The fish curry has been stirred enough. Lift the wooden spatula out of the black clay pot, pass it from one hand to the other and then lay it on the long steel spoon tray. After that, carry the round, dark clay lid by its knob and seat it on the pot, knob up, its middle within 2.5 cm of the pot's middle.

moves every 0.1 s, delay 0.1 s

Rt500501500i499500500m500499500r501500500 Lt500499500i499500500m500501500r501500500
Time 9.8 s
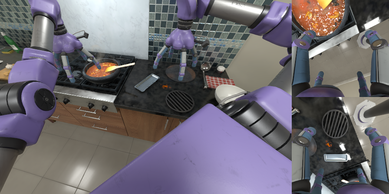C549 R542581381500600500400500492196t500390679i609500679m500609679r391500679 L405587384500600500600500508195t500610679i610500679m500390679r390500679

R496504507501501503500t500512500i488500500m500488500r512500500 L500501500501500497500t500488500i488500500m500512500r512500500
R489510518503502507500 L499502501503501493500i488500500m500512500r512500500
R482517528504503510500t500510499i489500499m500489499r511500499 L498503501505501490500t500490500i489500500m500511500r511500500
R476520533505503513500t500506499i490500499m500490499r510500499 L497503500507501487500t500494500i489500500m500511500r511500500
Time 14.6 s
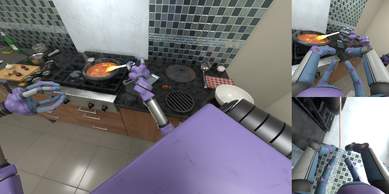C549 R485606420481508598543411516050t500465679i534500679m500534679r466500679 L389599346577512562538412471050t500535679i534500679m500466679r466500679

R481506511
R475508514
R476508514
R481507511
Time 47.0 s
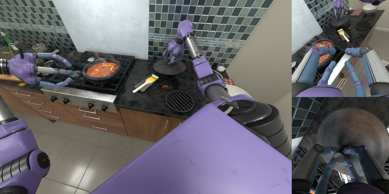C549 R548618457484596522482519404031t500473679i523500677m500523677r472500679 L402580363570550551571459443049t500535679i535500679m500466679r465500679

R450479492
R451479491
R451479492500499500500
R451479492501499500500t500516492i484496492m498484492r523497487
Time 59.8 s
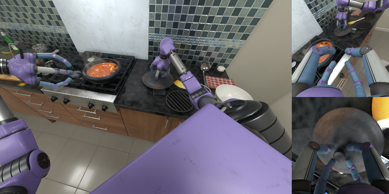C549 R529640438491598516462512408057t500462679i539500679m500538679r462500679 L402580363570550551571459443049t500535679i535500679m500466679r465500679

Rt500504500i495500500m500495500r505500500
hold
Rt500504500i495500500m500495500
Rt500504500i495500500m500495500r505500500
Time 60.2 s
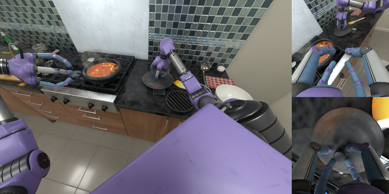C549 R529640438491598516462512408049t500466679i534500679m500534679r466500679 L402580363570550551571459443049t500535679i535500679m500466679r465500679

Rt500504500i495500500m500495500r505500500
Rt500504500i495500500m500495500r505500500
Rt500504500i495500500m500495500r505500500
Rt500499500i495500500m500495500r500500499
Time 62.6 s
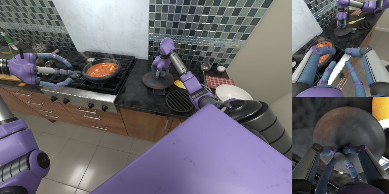C549 R529639438491598517462512408034t500471678i525500678m501525678r472501678 L402580363570550551571459443049t500535679i535500679m500466679r465500679

R511474504t500513494i482500491m498482491r521499490
R521474508501500500500t500514493i480500489m498480489r523499488
R533481513502500500500
R542490517503501501500i482500490m498481490r523498487
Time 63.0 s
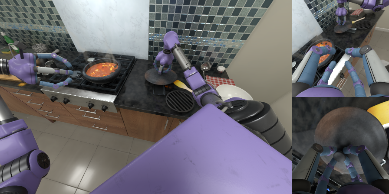C549 R538630442491598518462513409033t500472678i524500677m501524678r472501679 L402580363570550551571459443049t500535679i535500679m500466679r465500679

R545496518503501501500
R545497518503500501500
R545499518503500501500
R545501518503501501500i484500492m497483491r523498487
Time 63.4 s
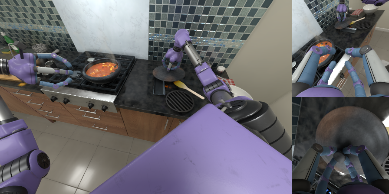C549 R557630450489597521461516409032t500472678i523501677m501523677r472501678 L402580363570550551571459443049t500535679i535500679m500466679r465500679

R545502517503501500500
R545503517504500500500
R545504518504500500500
R545504518503501500500
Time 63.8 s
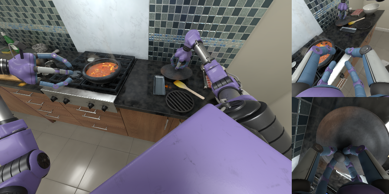C549 R576632458488596525461519410031t500472678i523501677m501523677r472501678 L402580363570550551571459443049t500535679i535500679m500466679r465500679

R544504518503501501500
R541503517504501500500t501515493i485499493m497485492r524497487
R537502515
R525501510502500500500
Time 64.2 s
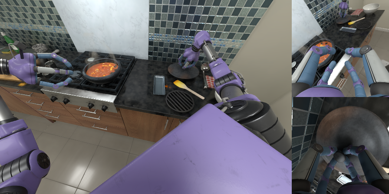C549 R593634465488595529460522411031t500472678i523501677m501523677r472501678 L402580363570550551571459443049t500535679i535500679m500466679r465500679

R511500504
hold
R499497500
hold
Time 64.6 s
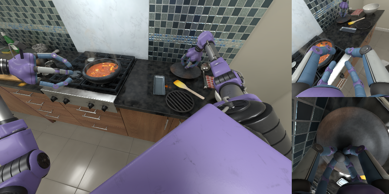C549 R596635466487595530460522411031t500472678i523501677m501523677r472501678 L402580363570550551571459443049t500535679i535500679m500466679r465500679

R499501500502501500500t501515492m496485492
R498508500503500500500
R499512500503500500500
R499510500503500500500t501515492i486498493m496485493r525496486
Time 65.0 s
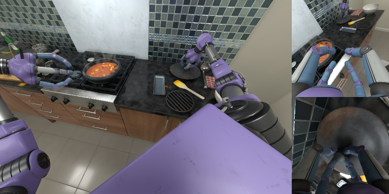C549 R595639466488594533459525412031t500472678i523501677m500523677r472501678 L402580363570550551571459443049t500535679i535500679m500466679r465500679

R500507500
R500505499
R500504499
hold
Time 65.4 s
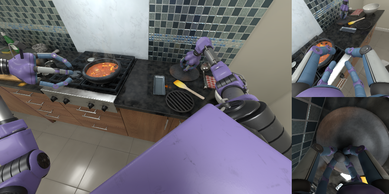C549 R595642466488593534459527413031t500472678i523501677m500523677r472501678 L402580363570550551571459443049t500535679i535500679m500466679r465500679

hold
hold
R500497500
R500499500t501511494i490498495m497489495r519497490
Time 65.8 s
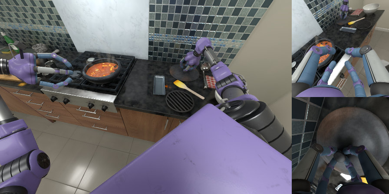C549 R595643466488593534459527413031t500472678i523501677m500523677r472501678 L402580363570550551571459443049t500535679i535500679m500466679r465500679

Rt500504498i496499498m499496498r507499497
R500498500t500499500i501500500m500501500r499500500
Rt500497500i503500500m500503500r497500500
Rt500495500i505500500m500505500r496500500
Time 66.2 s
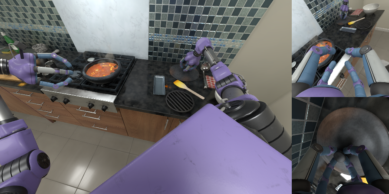C549 R595643467487593534459527413035t500470679i525501678m501524678r470501679 L402580363570550551571459443049t500535679i535500679m500466679r465500679

Rt500484499i521499500m499521500r483499499
Rt500485500i526498500m498527500r484499500
Ri525498500m498527500
Ri518499501m500521501
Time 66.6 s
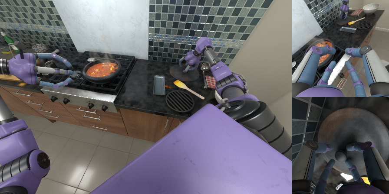C548 R595641467488593535459527413071t500454678i546500677m499545676r455500678 L402580363570550551571459443049t500535679i535500679m500466679r465500679

Ri513499501m500515501
Ri509499502m500511502
Ri505499502m500508503
Ri503499502m500506503
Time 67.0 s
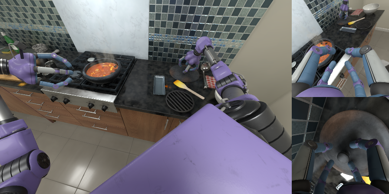C548 R595641467488593534459527413080t500454678i553500677m500553676r454500678 L402580363570550551571459443049t500535679i535500679m500466679r465500679

Ri502499503m500505504
Ri501499502m500504503
Ri500499502m500503503
Ri499500502m501502503
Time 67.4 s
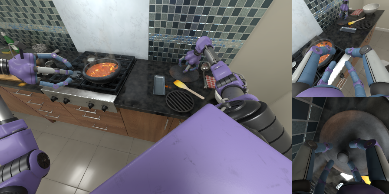C548 R595641467488593534459527413078t500454678i552499679m499551678r454500678 L402580363570550551571459443049t500535679i535500679m500466679r465500679

Ri498500501
Ri498501501m502502502
Ri498502500m503502502
R500506500i497503500m503502502
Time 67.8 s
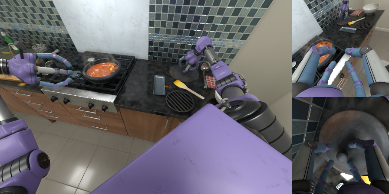C548 R595641467488593534459526412076t500454678i550498680m498549679r454500678 L402580363570550551571459443049t500535679i535500679m500466679r465500679

Rm504501502
R500505500i498503500
Rm504502501
Ri499502499m504503501
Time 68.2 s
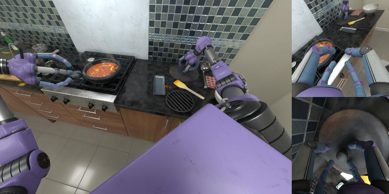C548 R595641467487593534459526413074t500454678i547501680m499547680r454500678 L402580363570550551571459443049t500535679i535500679m500466679r465500679

R501504500500500500500i499501499
hold
R500503500i500499500m504503501
Rm503503500
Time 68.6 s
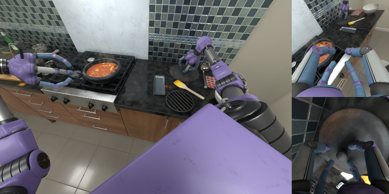C548 R595641467487593534459526412073t500454678i546501679m501547680r454500678 L402580363570550551571459443049t500535679i535500679m500466679r465500679

Ri501499500
hold
R501502499
Rm501503501
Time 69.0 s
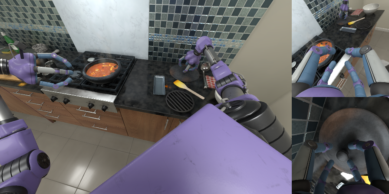C549 R595641467487593534459526413074t500454678i547501679m502547679r454500678 L402580363570550551571459443049t500535679i535500679m500466679r465500679

R500501500
R500501500
Rm500503500
hold
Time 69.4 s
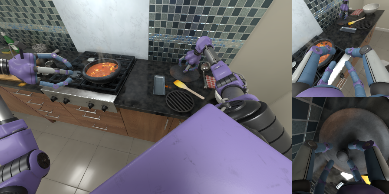C549 R595641467487593534459526412074t500454678i547501679m502547679r454500678 L402580363570550551571459443049t500535679i535500679m500466679r465500679

R500500500m499503500
R500494500m499502501
R500487500
R500480500m499498500
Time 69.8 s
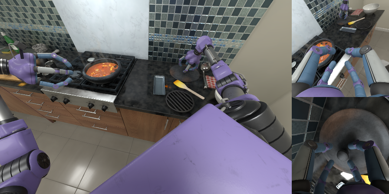C549 R595638467487593534459526413076t500454678i547501679m501550679r454500678 L402580363570550551571459443049t500535679i535500679m500466679r465500679

R499476500
R496475498500498500500
R491479493499495499500
R481488486498491497500
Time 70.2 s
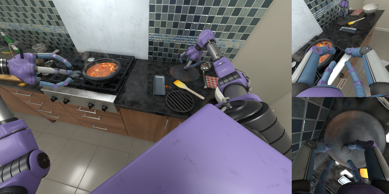C549 R593628465487593533462526411074t500454678i547500679m500547679r454500678 L402580363570550551571459443049t500535679i535500679m500466679r465500679

R471497480497487496500
R466502476496484496500
R465504475495483496500
R465504475495482495500
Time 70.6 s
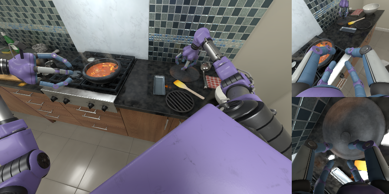C549 R580628456487596526483524404074t500454678i547500679m500547679r454500678 L402580363570550551571459443049t500535679i535500679m500466679r465500679

R465504475496482495500
R465503475496483496500
R465504475495483496500
R464507476495483496500
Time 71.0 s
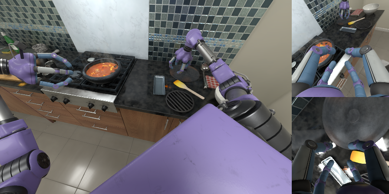C549 R566630445489598518510519402074t500454678i547500679m500547679r454500678 L402580363570550551571459443049t500535679i535500679m500466679r465500679

R464510475495483496500
R464511475495483495500
R464512475495483495500
R464512476496483495500
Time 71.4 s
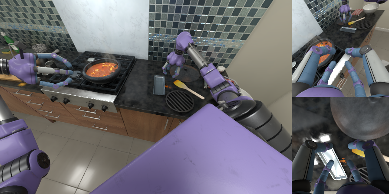C549 R551634434492599510535512407074t500454678i547500679m500547679r453500678 L402580363570550551571459443049t500535679i535500679m500466679r465500679

R465512476496483496500
R465512476495484496500
R466512477496485495500
R471510480497486496500
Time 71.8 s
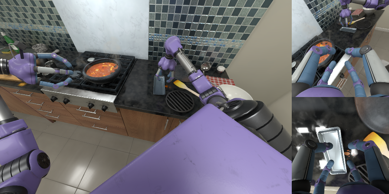C549 R536639424497600503556504417074t500454678i547500679m500547679r453500678 L402580363570550551571459443049t500535679i535500679m500466679r465500679

R478508484497489497500
R488505491497494498500
R495502497
hold
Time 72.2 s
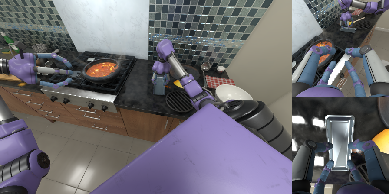C549 R530641419500600500565500424074t500454678i547500679m500547679r453500678 L402580363570550551571459443049t500535679i535500679m500466679r465500679

hold
hold
hold
R500501500
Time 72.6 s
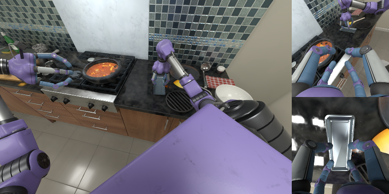C549 R530641419500600500565500424074t500454678i547500679m500547679r453500678 L402580363570550551571459443049t500535679i535500679m500466679r465500679

hold
R500501500
hold
hold
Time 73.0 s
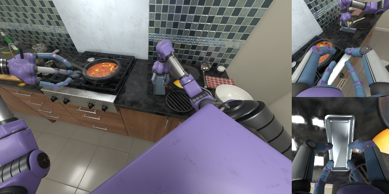C549 R530642419500600500565500424074t500454678i547500679m500547679r453500678 L402580363570550551571459443049t500535679i535500679m500466679r465500679

R500505500t500504500i495500500m500495500r504500500
R500510500
R500512500t500504500i495500500m500495500r504500500
R500512500t500504500i495500500m500494500r504500500
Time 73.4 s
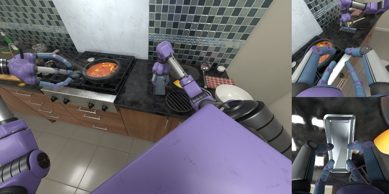C549 R530645419500600500565499424066t500458678i542500679m500543679r457500678 L402580363570550551571459443049t500535679i535500679m500466679r465500679

R500511500t500504500i495500500m500495500r504500500
R500511500t500504500r504500500
R500509500t500503499i495500498m500495498r505500499
R499508500t500501500i499500500m500499500r502500500
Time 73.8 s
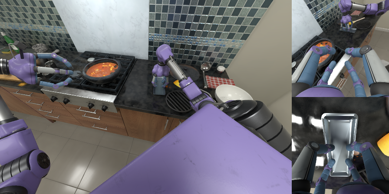C549 R530649419500600499565499424056t500462678i537500679m500538679r462500678 L402580363570550551571459443049t500535679i535500679m500466679r465500679

R495504501501503500500t500502499i495500498m500495498r504500498
R491502502500507500500t500504499i493499498m500493498r506500498
R485502504500511500500t500503499
R480502504500513500500i497500499r502499500
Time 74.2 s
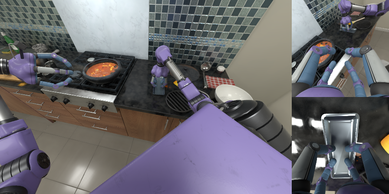C549 R527650420500600500558500418045t500467677i531500676m500531677r468501676 L402580363570550551571459443049t500535679i535500679m500466679r465500679

R479501505500515500500i501500500m500501500r499499501
R478501505500515500500t500498501i503500501m500503501r497499501
R479501505500515500500t500497502i504500502m500504502r496499502
R479501505500515500500i504500502m500504502
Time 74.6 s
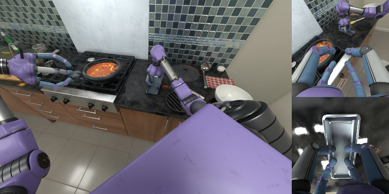C548 R518650422500600500539500408046t500467677i532500677m500532677r469501676 L402580363570550551571459443049t500535679i535500679m500466679r465500679

R479501506500515500500t500497502r495499502
R478502505500515500500t500497501i503500501
R478502505500515500500i503500501m500503501
R479502504500514500500t500497501m500503501
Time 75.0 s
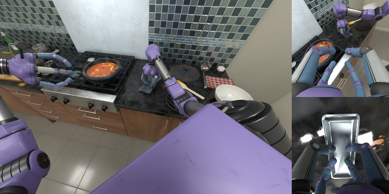C548 R509650425500600500518500402049t500466677i534500678m500534678r468501677 L402580363570550551571459443049t500535679i535500679m500466679r465500679

R482502504500512500500
R486502503500509500500
R493502501500505500500i502501501
hold
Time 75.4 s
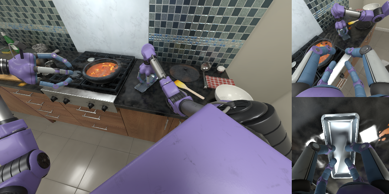C548 R504650426500600500505500400050t500465678i535499678m500535678r467501677 L402580363570550551571459443049t500535679i535500679m500466679r465500679

Rm500502501
Rr496499502
R500501500t500500501i498500500m500498500r498499501
R500494500t500505499i492500498m500491498r504499499
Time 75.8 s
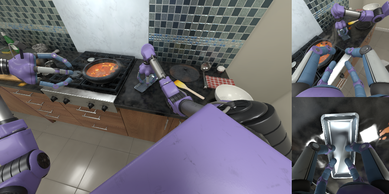C548 R504650426500600500505500400051t500464678i535500678m500535678r467501677 L402580363570550551571459443049t500535679i535500679m500466679r465500679

R500485500t500510496i484500494m500484494r512499495
R501476501501500503500t500514494i480500491m500480491r518499492
R506475501501500507500t500510496i486500494m500487494r513500495
R524482500500499507500t500494504i508500505m500509505r492500505
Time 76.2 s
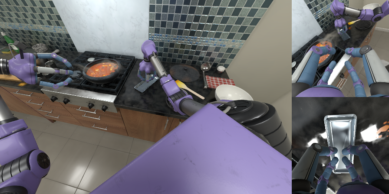C549 R504642426495600501505501400018t500478673i516500671m500516671r482500671 L402580363570550551571459443049t500535679i535500679m500466679r465500679

R542491497499499505500t500489506i517500508m500517508r485500508
R552497494498499501500
R555500493497499497500
R555500493497500495500
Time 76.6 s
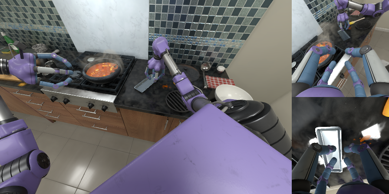C549 R524639424493600499506499400045t500467679i532500678m500532678r468500679 L402580363570550551571459443049t500535679i535500679m500466679r465500679

R556500492498500495500
R556500492498500495500
R555500492497500495500
R554502490496501494500
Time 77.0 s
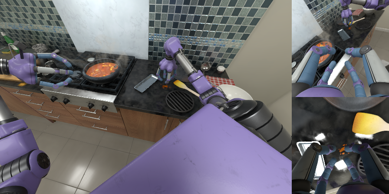C549 R548639420501600496506496400046t500467679i532500678m500532679r467500679 L402580363570550551571459443049t500535679i535500679m500466679r465500679

R554503487495502493500
R553503484493503492500
R552503482492504491500
R551504481492505491500
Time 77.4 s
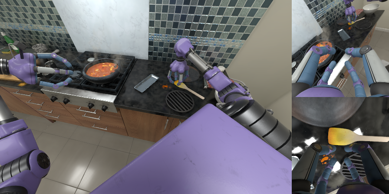C549 R571640414512598487501487401046t500467679i532500678m500532679r467500679 L402580363570550551571459443049t500535679i535500679m500466679r465500679

R549504482492505492500
R543503485493504493500
R534502488495503494500
R519501492497502496500
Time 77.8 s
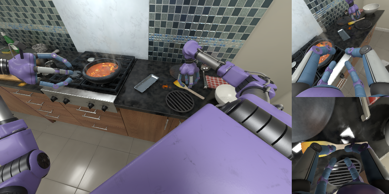C549 R589642407521595477493478403046t500467679i532500678m500532679r467500679 L402580363570550551571459443049t500535679i535500679m500466679r465500679

hold
hold
hold
R501506499t500501500r501500500
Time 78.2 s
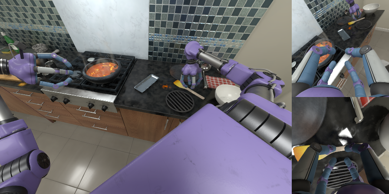C549 R590642406522595476492477403046t500467679i532500678m500532679r467500679 L402580363570550551571459443049t500535679i535500679m500466679r465500679

R502512498t500504498i496500498m500496498r505500498
R503514497t500502500i498500500m500499500r502500500
R502512498t500503499i497500499m500496499r504500499
R501510499t500505498i494500497m500493497r507500497
